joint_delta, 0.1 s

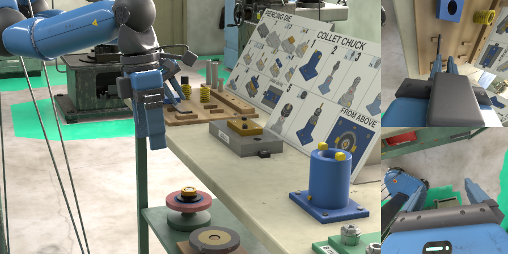R joints 8 19 88 1 -100 132, 574 -283 139, 13 -1 -99, 64 -76 9, 94. L joints 5 -23 112 -24 -67 131, 361 321 50, 33 40 -85, 66 54 51, 16. Torso joints 830. Base. Camera 1061 -1270 489, -37 88 -29, 92 38 0

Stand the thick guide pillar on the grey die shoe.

R500501499500500500500 L619513547573478244522 B500500500
